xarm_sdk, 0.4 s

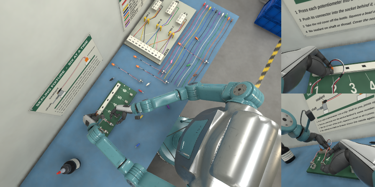R 534 116 73, 13 85 -51, 99 -14 2, 18, tips 15 24 124, 15 70 125, 6 44 74. L 655 147 48, -1 -47 -88, -96 -25 14, 0, tips 11 -35 125, 17 -52 126, 7 -44 66. Base. Camera 369 88 1139, 10 -17 -98, -87 -49 0
right.set_servo_cartesian([533.8, 116.0, 72.8, 178.2, -59.3, 83.6])
right.set_gripper_position(162)
right.move_thumb(15.2, 23.7, 124.3)
right.move_index(15.1, 70.3, 125.1)
right.move_middle(6.5, 43.6, 74.4)
left.set_servo_cartesian([655.0, 146.6, 48.4, 171.2, -26.5, -71.6])
left.set_gripper_position(0)
left.move_thumb(11.1, -34.9, 125.2)
left.move_index(16.5, -51.7, 125.7)
left.move_middle(6.6, -43.8, 66.0)
base.move(0.0, 0.0, 0.0)

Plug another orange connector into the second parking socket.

right.set_servo_cartesian([534.2, 116.1, 72.6, 178.2, -59.3, 83.5])
right.move_thumb(14.6, 23.4, 125.0)
right.move_index(15.0, 69.9, 125.1)
right.move_middle(6.4, 43.8, 74.6)
left.set_servo_cartesian([653.5, 147.1, 41.1, 170.9, -26.3, -71.5])
left.set_gripper_position(1)
left.move_thumb(15.5, -46.3, 122.2)
left.move_index(17.9, -42.5, 122.9)
left.move_middle(6.6, -43.8, 66.1)
